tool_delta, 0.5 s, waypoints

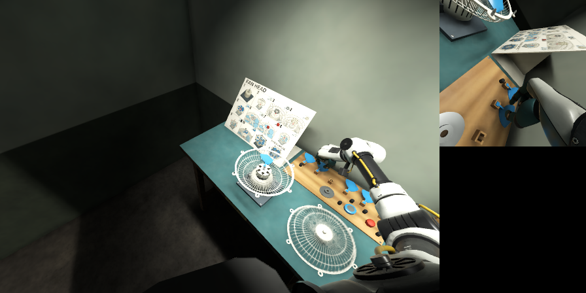R 471 657 514, 20 97 16, -65 0 76, 5, tips 15 32 124, 15 61 125, 6 43 74, -10 40 66, -22 39 59. Base. Head -15 46. Camera 708, 0 72 69, 100 0 0

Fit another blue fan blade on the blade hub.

R508499531500499502501t500500500i500501500m500500500r500500500l500500499 B500500500 E500500
